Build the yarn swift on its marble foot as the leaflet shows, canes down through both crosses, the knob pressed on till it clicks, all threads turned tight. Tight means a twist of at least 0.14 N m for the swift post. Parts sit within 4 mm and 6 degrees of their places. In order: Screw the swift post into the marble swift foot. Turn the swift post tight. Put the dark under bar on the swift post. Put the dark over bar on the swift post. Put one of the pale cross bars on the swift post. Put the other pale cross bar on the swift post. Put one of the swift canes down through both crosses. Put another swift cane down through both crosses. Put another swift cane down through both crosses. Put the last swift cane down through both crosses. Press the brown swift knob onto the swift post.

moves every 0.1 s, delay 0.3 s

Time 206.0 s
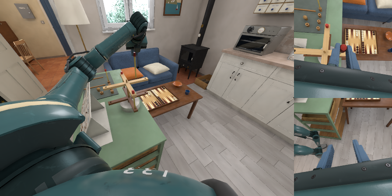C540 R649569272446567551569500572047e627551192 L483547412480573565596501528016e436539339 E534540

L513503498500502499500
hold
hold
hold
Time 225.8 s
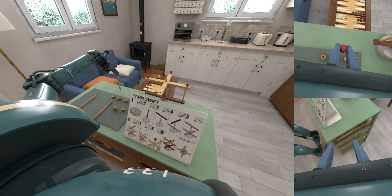C540 R649569272446567551569500572047e627551192 L443585427532577555585502448016e407549324 E534540

L540479479499520500500
L539480477499519500500e509494507
L540481475499519499500
L539481474500519499500
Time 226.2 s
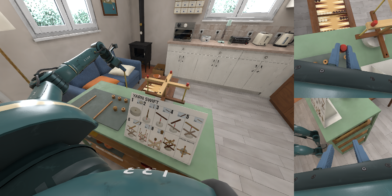C540 R649569272446567551569500572047e627551192 L460576421547577544567502426016e411548327 E534540

L538482473500519499500
L536482472500519500500
L536482470499520500500
L534482469499520500500
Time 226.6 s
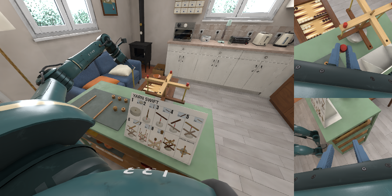C540 R649569272446567551569500572047e627551192 L477567410557577529544501410016e415547330 E534540

L532482468499520499500
L531482468500519499500
L530482468500519500500
L525484472500516500500
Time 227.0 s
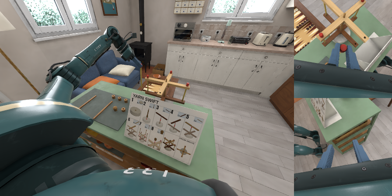C540 R649569272446567551569500572047e627551192 L492560398563577511517500401016e421546333 E534540

L518489480499512500500
L510494489499507500500
L504498496
hold
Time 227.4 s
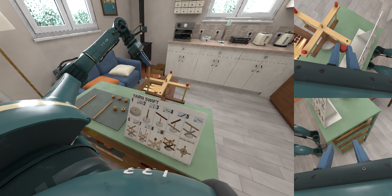C540 R649569272446567551569500572047e627551192 L505552385563577494490500400016e428544336 E534540

hold
L504500498
L509501496
L516503493
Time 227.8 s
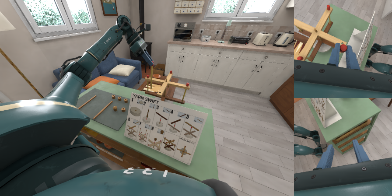C540 R649568272446567551569500572047e627551192 L508551382563577489484499401016e430544337 E534540

L521504491
L524504490
L524503490501500501500
L518503492
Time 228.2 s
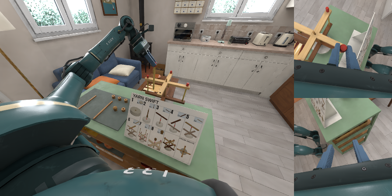C540 R649568272446567551569500572047e627551192 L512552380563577489484499401016e432544338 E534540

L512502495
L505503498
L502505499
L500508500
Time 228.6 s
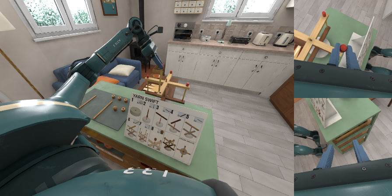C540 R649569272446567551569500572047e627551192 L521553376562578490484500401016e436545339 E534540

L499510500
L499511500
L499512500
L499513501
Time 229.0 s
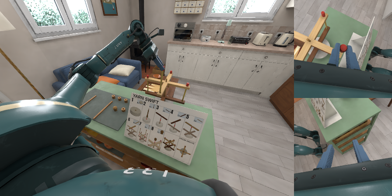C540 R649569272446567551569500572047e627551192 L522556375562577490484500401016e436546339 E534540

L500511501
L500506500
L500502500
hold
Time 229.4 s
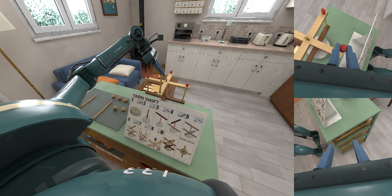C540 R649569272446567551569500572047e627551192 L522561376562577490484500401016e434548338 E534540

hold
L500505500
L500512500
L500522500
L500530500
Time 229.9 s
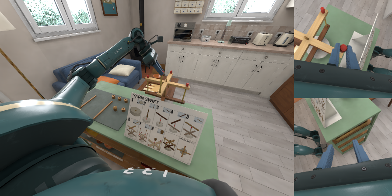C540 R649569272446567551569500572047e627551192 L522562376562577490484500401016e434549338 E534540

L500535500
L500536500
L501534500
L500530500
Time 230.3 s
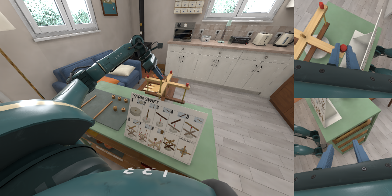C540 R649569272446567551569500572047e627551192 L522570375562577490484500401016e432553337 E534540

L500525500
L500520500
L500515500
L500511500
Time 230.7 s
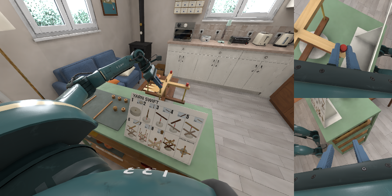C540 R649569272446567551569500572047e627551192 L522585375562577489483500401016e431558335 E534540

L500508500
L500505500
hold
hold
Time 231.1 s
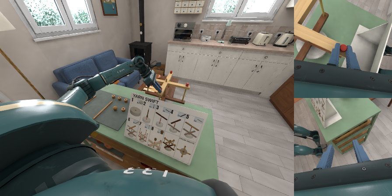C540 R649569272446567551569500572047e627551192 L522592375562577489484500401016e430561334 E534540

hold
L500500500500500500520
hold
hold
